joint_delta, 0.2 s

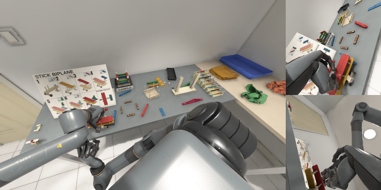R joints 22 -4 -83 45 -103 -112 80, 411 66 74, 78 -58 22, 12 49 86, 15, tips 17 24 107, 26 68 109, 6 44 75, -13 40 66. L joints 65 52 -87 126 30 -59 50, 479 -11 97, 16 16 -97, -64 77 2, 1, tips 17 -31 108, 24 -53 110, 6 -44 75, -13 -40 67. Torso joints 637. Base. Camera 111 -49 609, 52 -41 -75, -62 -78 0

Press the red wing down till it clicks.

R500500500501500500500501t500500500i500500500m500500500r500500500 L531526487492581588404499t500496500i500503499m500500499r500500500 B500500500
